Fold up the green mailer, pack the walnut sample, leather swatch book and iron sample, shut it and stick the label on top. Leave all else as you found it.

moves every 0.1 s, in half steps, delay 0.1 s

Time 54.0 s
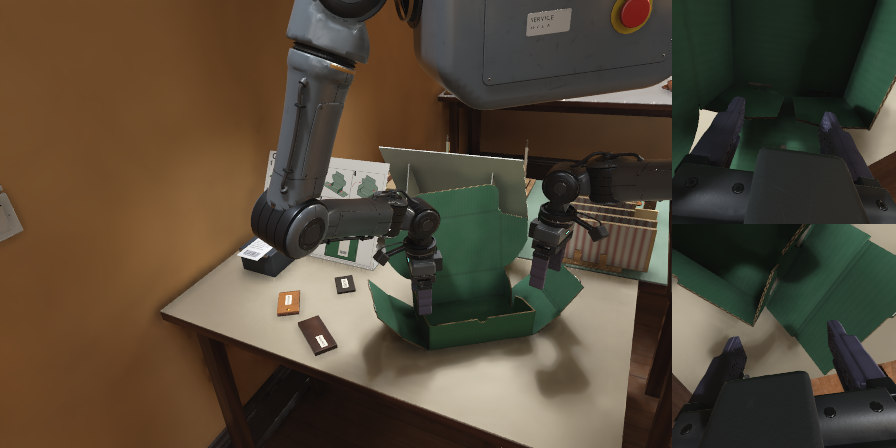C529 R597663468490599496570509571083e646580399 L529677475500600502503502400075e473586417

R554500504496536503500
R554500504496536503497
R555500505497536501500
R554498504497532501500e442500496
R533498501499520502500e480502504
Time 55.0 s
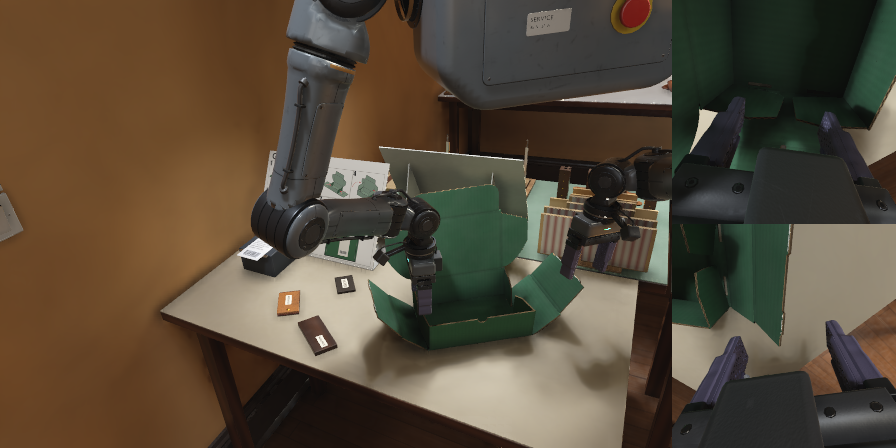C529 R616663469486599498593514534080e634579392 L529677475500600502503502400075e473586417

R552500503496534503500e459510511 Le513506500
R552502503496536503500
R543522504496530503500
R530548504497518501500
R519554503500510500500
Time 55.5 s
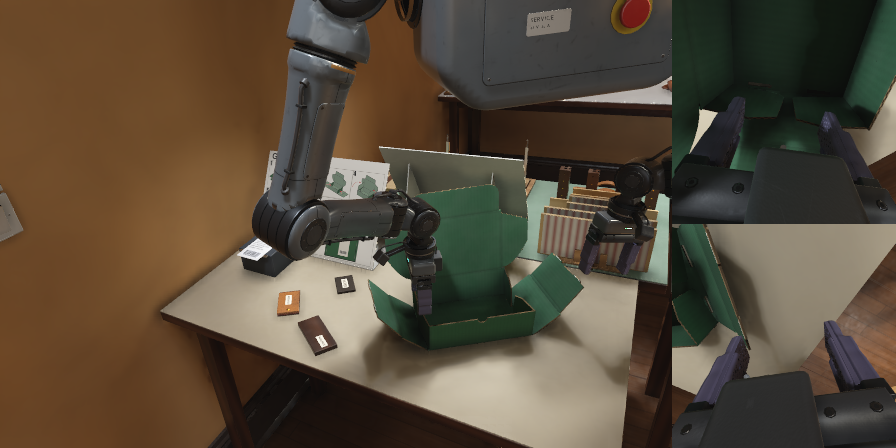C529 R627665470482598499598518506077e627581395 L529677475500600502503502400075e473586416

R509546500
R503528499501500498500
R502510501
hold
hold
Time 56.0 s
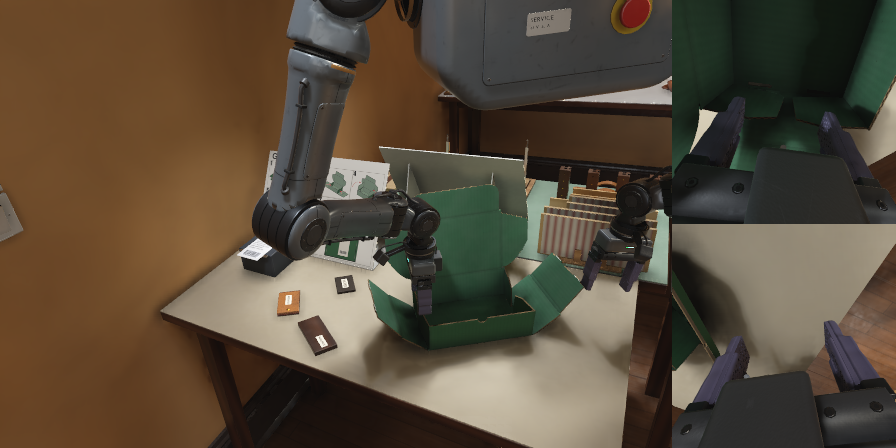C529 R629675470483598500598517502077e633581396 L529677475500600502503502400075e473586416

hold
hold
R503500504
hold
R503498504
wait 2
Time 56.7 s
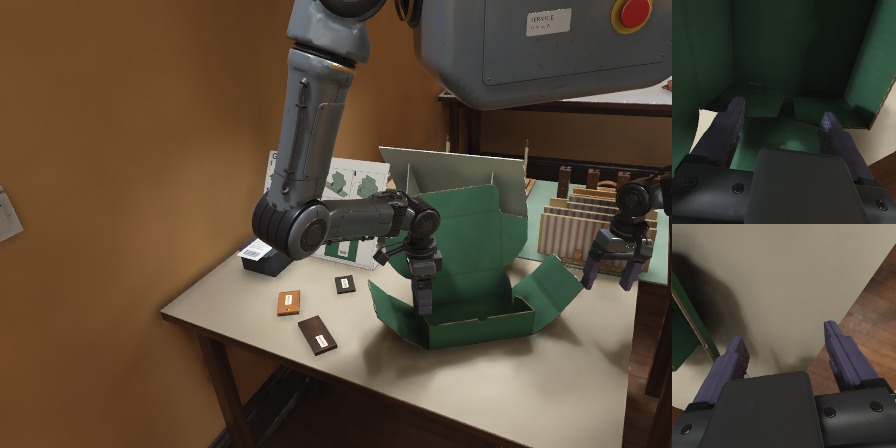C529 R630675470483599500598517502077e633581396 L529677475500600502503502400075e473586416

L498524499496500500496
L500524500496500500492
hold
L502524501
hold
hold
